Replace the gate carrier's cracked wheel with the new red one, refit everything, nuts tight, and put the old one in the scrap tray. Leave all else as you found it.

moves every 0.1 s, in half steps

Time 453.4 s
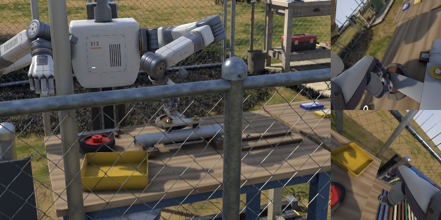C518 R408606609500600500516500401048t515515624i524578625m506579625r490540566l479539560e337594667 L505636661500600500458500409006t518469607i518438608m506457574r490460566l479461560e544567695

Lt500502500i501505500
L500500500500500500500t500500499i501503499m500500499
L500500500500494500500t500497498i501505497m500500497r500500498l500500498
L500500498500482500500t500493497i501506496r500500497
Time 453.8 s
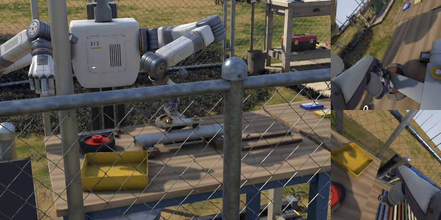C518 R408606609500600500516500401048t515515624i524578625m506579625r490540566l479539560e337594667 L505636661500600500459500409005t518469606i518440608m507457573r490460565l479461559e544568695

L500500498498446500500m500500497l501500497e512502509
L500500498498404500500t500493497i501507497m500500497r500500497
L500500496500374500500m500500497r500500497l501499498e540508534
L502500496500368502500t501493497m500500497l500500498
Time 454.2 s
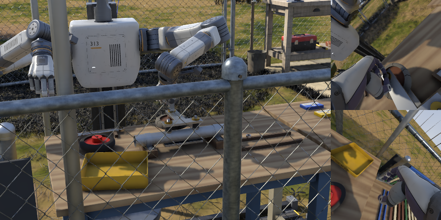C518 R408606609500600500516500401048t515515624i524578625m506579625r490540566l479539560e337594667 L505636660501600500521500402004t517467606i518440608m507457569r490460561l479460556e549569698

L502498496500366502500m500500497r500500497l500500498e561504565
L502500498500368502500
L502500498500366500500m500500497r500499497l500499498e566500589
L504500498500366500500
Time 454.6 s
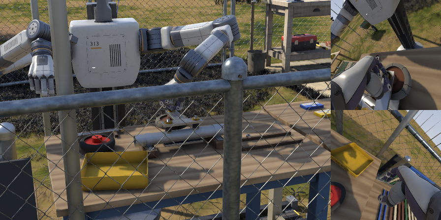C518 R408606609500600500516500401048t515515624i524578625m506579625r490540566l479539560e337594667 L505636660501600501589500454003t517467606i518440608m507457566r490460559l478460553e560570712

L504500500498366500500
L504500500498370500500i501508496m500499498r500499498l500499498
L504500500498382500500
L504500500498396500500
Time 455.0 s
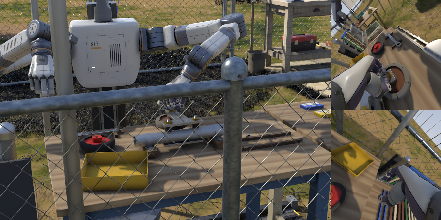C518 R408606609500600500516500401048t515515624i524578625m506579625r490540566l479539560e337594667 L506636660501600501594499534004t517467606i518440608m507456563r490459556l478459551e570570730

L502500500498406500500m500499499r500498499
L502500502498416500500
L502500502498422500500e505492530
L500500502498424500500e507508520
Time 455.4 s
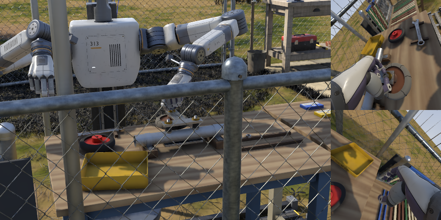C518 R408606609500600500516500401048t515515624i524578625m506579625r490540566l479539560e337594667 L506636660500600500562500579004t517467606i518440608m507455563r490457556l478459551e572568739

L500500502500422500500e508528506
L502500502500416500500e506538490
L502500502500410500500t502494498e501536472
L502500502500404500500
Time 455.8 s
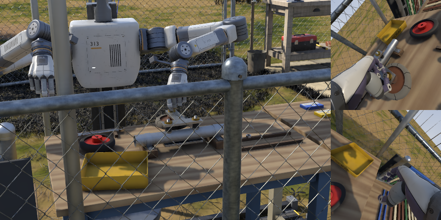C518 R408606609500600500516500401048t515515624i524578625m506579625r490540566l479539560e337594667 L506635660500600500511500599004t518467606i518440608m507455563r490457556l478459551e573574738

L500500502500396500500
L500500502500386500500
L498500502500378500500
L498500502500368500500e426476373
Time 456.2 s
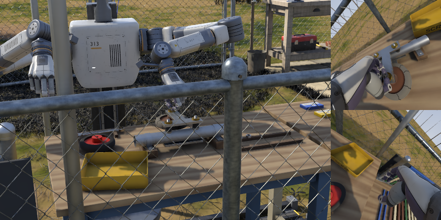C518 R408606609500600500516500401048t515515624i524578625m506579625r490540566l479539560e337594667 L506635661499600500439500579005t518467606i518441608m507455563r490457556l478459551e566572721

L496502502502366498500e414464380
L496502502502366498500e405438400
L496500502502366498500e402422423
L498498500502380500500e417432448
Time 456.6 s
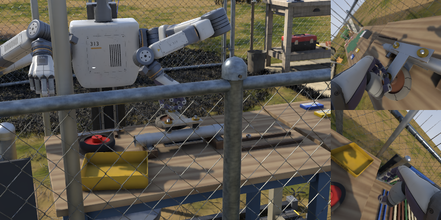C518 R408606609500600500516500401048t515515624i524578625m506579625r490540566l479539560e337594667 L506635661500600499401500515005t518467606i518441608m507455563r490457556l478459551e549562702

L498500500502424500500
hold
hold
L500500500
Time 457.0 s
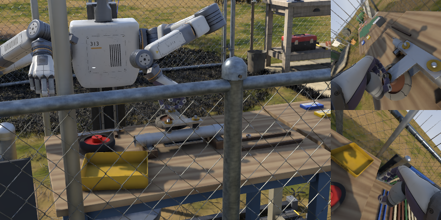C518 R408606609500600500516500401048t515515624i524578625m506579625r490540566l479539560e337594667 L506635661500600500402500481005t518467606i518441608m507455563r490457556l478459551e543558698

Lt501494497i501506497
L500500500500504500500t501497499i501503499
L500502500500510500500t500501500i500499500
L502502500500544500500t500503501i500498500e513490515
L504504500500588500500t500505500i499496499
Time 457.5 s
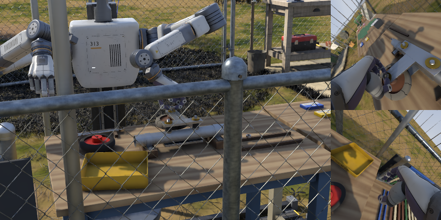C518 R408606609500600500516500401048t515515624i524578625m506579625r490540566l479539560e337594667 L506635661500600500400500491007t518469607i518439608m507455563r490457556l478459551e544557699

L504502500500622500500e555490561
L504500500500632500500
L502498498500632500500t500499500i500498500m500501504r500501502l501501502e585512600
L502500498500632500500m500501506r500502506l500501503
